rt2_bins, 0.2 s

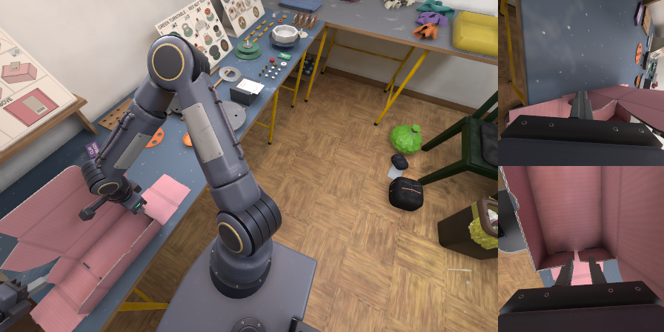R 443 -158 79, 13 -2 -99, 98 -14 13, 30. L 551 110 38, 8 -71 -70, -9 -70 71, 0. Base. Head -66 57. Camera 1 -64 730, 22 -50 -84, -91 -41 0

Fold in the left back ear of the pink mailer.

0 128 128 128 128 128 128 178 105 122 129 128 128 128 255 128 128 128 128 128
